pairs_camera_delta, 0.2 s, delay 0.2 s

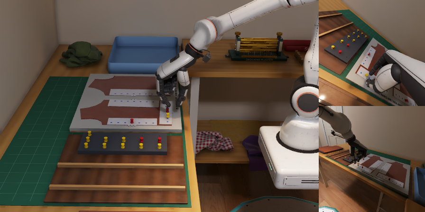R 50 -13 1563, 6 89 46, -100 4 5, 5, tips 21 47 176, 22 85 178, 9 62 106, -14 57 94, -30 56 84. Base. Camera 785, 1 -89 -46

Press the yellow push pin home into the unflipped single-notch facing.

position x=+0 y=+9 z=+5 rotation rx=-0.4 ry=-0.7 rz=-0.5 grip=+1 thumb thumb_x=+0 thumb_y=+0 thumb_z=+0 index index_x=+0 index_y=+1 index_z=+0 middle middle_x=+0 middle_y=+0 middle_z=+0 ring ring_x=+0 ring_y=+0 ring_z=+0 little little_x=+0 little_y=+0 little_z=+0 | base forward=+0 left=+0 turn_left=+0.0
